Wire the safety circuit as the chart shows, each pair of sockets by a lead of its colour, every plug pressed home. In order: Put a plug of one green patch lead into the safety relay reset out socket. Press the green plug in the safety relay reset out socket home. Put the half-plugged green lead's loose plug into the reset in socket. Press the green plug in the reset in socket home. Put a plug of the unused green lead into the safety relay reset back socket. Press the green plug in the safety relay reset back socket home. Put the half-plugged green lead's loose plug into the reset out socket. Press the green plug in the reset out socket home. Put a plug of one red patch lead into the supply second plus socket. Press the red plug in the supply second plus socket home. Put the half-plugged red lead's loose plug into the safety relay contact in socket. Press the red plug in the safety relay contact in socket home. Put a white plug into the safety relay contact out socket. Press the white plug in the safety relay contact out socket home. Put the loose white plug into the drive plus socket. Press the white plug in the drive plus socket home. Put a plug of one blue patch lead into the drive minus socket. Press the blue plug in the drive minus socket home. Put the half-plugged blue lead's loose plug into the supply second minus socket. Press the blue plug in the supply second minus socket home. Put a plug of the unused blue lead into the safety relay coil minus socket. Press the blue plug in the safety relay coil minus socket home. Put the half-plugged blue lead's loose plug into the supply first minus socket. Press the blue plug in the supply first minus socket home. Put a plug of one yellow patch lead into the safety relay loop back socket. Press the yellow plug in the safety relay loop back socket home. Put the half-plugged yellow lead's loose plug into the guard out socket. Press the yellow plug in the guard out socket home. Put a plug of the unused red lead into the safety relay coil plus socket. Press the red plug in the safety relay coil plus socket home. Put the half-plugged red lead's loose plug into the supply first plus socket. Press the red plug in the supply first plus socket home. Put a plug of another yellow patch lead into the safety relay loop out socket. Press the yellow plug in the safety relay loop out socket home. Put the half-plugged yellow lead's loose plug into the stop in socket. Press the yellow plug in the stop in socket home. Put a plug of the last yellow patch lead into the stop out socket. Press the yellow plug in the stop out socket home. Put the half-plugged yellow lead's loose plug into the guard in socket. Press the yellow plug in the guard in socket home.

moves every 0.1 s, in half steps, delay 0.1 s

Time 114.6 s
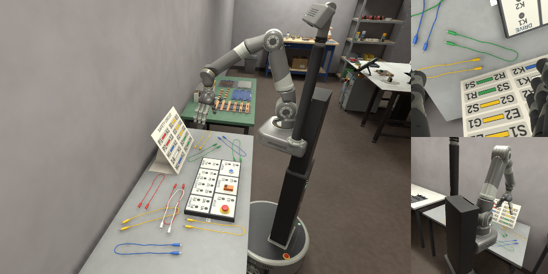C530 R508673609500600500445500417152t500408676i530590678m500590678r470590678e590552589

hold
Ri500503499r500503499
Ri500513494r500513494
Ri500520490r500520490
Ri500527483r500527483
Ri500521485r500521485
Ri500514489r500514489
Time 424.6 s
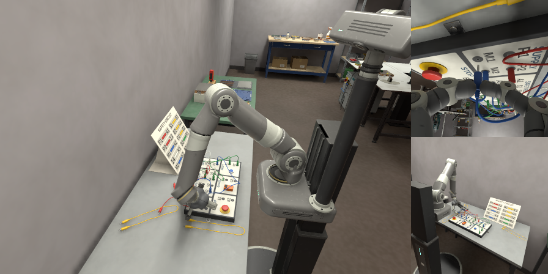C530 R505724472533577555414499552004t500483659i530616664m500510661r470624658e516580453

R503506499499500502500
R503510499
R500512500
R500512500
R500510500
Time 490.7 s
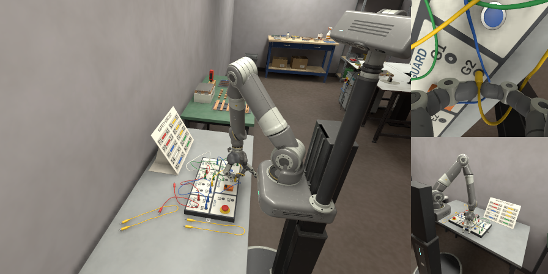C530 R550729525504599488595500531002t500485654i530615665m500511657r470615665e538568498

R500504500t500492503i500509492m500510503r500508493
R500498500t500490503i500506495m500512503
R500470500498498499500t500490503
R498440499500494500500t500496501m500504500
R495438496500482500500m500501500
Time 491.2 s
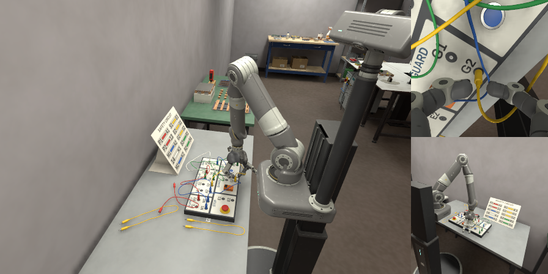C530 R550726525504599488595500532020t500477658i530625657m500521660r470624657e540566495

R489450496497470497500
R477460501497464495500
R468466500497462495500
R463470498499462496500
R461476497499464497500
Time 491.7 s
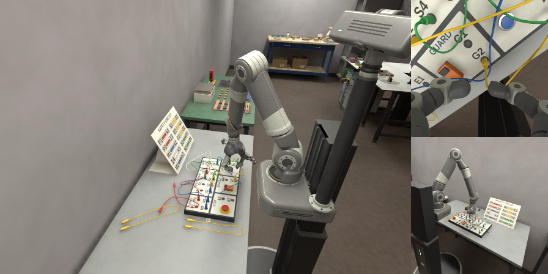C530 R545712525509599488582499557023t500476658i530625657m500522660r470624657e545559482

R456480498499464497500
R455482495497464495500
R455484495499464496500
R454488497499462497500
R454488497499464497500
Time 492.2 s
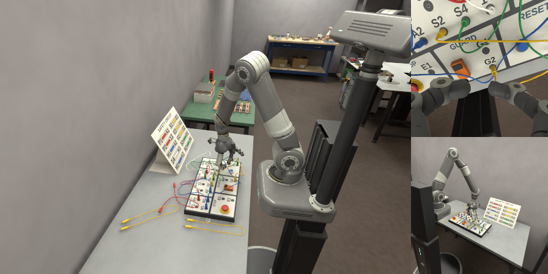C530 R532705524517598493554497584023t500476658i530625657m500522660r470624657e543558474

R453490497501464496500
R453494497501464496500
R453494497501464498500
R453496497501464498500
R454496497501464498500
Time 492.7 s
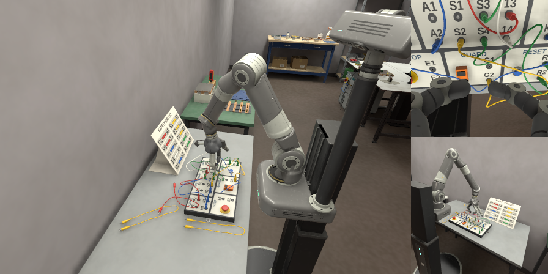C530 R521703523521598499525495597023t500476658i530625657m500522660r470624657e541559471

R453498495501464496500
R453500497503464497500
R453502497503464499500
R453502497501462498500
R453502497503464499500
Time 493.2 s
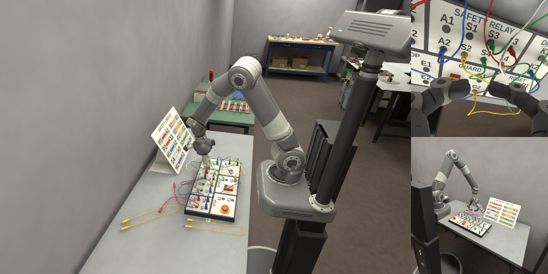C530 R507703522522597509489494599023t500476658i530625657m500522660r470624657e536562468

R454504497503464499500
R455506495503464499500
R455506495503464499500
R453506497504464499500
R454510497504464499500
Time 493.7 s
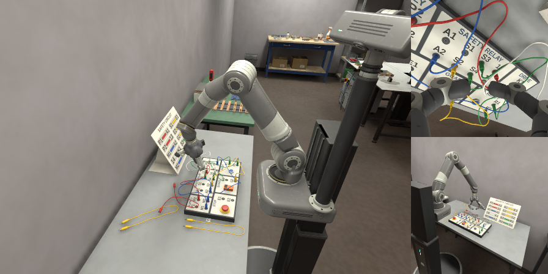C530 R494704521519596518455492589023t500476658i530625657m500522660r470624657e532564466

R454512497503464499500
R455512495503464499500
R456514498504462501500
R459516497504462501500
R459518497504464501500
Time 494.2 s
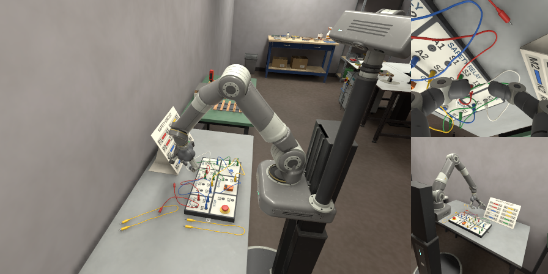C530 R481707521512595527426491567023t500476658i530625657m500522660r470624657e527568464

R459520497504464501500
R461524497504464501500
R463526498504464501500
R467530497502464501500
R469532498501464503500
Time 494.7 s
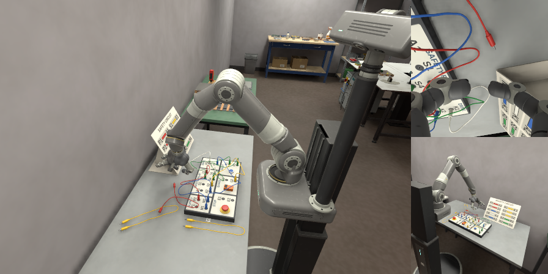C530 R470714520501594533407489536023t500476658i530625657m500522660r470624657e523572464

R473536499503464503500
R477538499503464503500
R484540499503466503500
R489538501503468503500
R496530501501476503500
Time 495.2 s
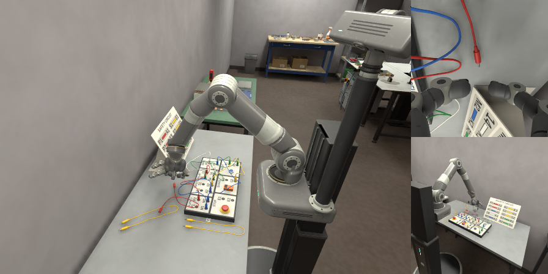C530 R462724519488593534401487502023t500476658i530625657m500522660r470624657e517578466

R498522499501482503500
R500512500
R502502501500498500500
hold
hold
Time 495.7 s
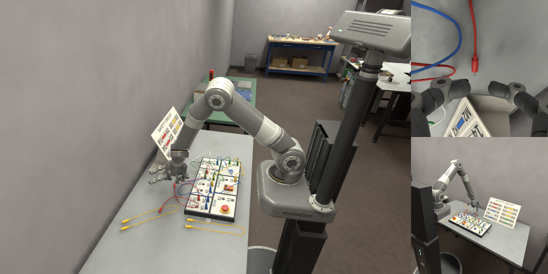C530 R461729519483593533402486488023t500476658i530625657m500522660r470624657e515580467

R501516498510502501500
R501532496518504502500
R498534493525504502500
R499530496527504503500
R499526497528504503500
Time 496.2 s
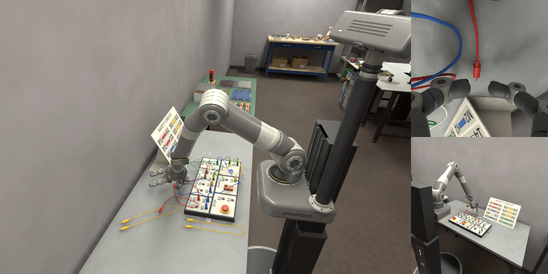C530 R462734519483589543402486488023t500476658i530625657m500522660r470624657e509589450

R499524497532504505500
R497524495534504505500
R497516497524504504500
R498510499
hold
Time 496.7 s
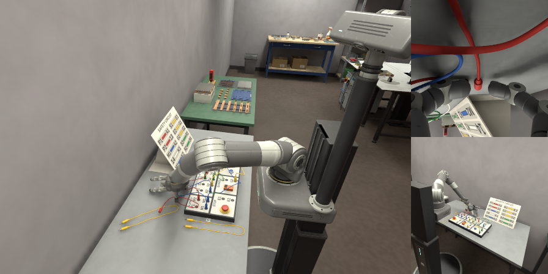C530 R461740519482574564402486489023t500476658i530625657m500522660r470624657e507615418

hold
Rt500503501m500497500
Rt500505501m500495500
Rm500495500
Rt500504500m500495500
